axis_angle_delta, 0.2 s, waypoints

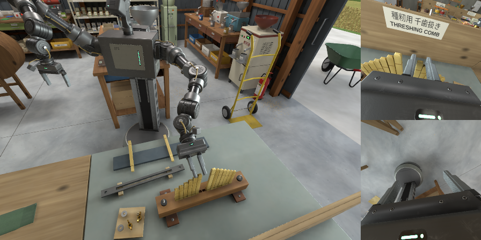R 409 -333 270, 0 0 -100, 0 -100 0, 110. L 865 495 222, 88 38 -30, 39 -92 -2, 26. Base. Camera 1182 439 769, -74 -5 -67, -9 100 3

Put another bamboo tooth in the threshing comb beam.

right position: 0.0 0.0 0.0
left position: -0.1 -0.1 0.0
base: 0.0 0.0 0.0
